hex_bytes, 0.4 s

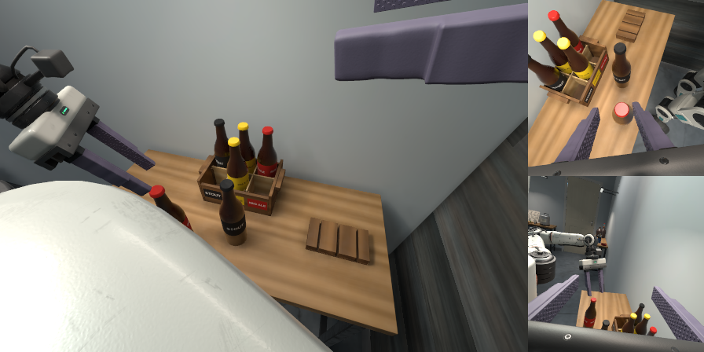R 82 33 190, -86 22 46, 45 -9 89, 128. L -233 302 288, 46 88 12, 23 1 -97, 58. Base. Camera 1366, 0 73 69, 100 0 0

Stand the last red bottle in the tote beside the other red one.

8008008008008008000007778658027C680A86C8C1800800800
